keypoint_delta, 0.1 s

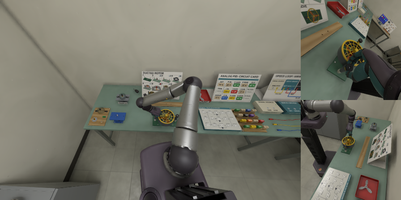R 47 781 444, -1 100 1, 100 1 3, 21, tips 14 27 124, 24 63 125, 6 64 124, -10 43 56, -22 42 51. Base. Head -10 52. Camera 898, 0 79 61, 100 0 0

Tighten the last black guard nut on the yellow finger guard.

R499500500521499517480499482t504517495i498493498m500495498r500500500l500500500 B500500500 E501499
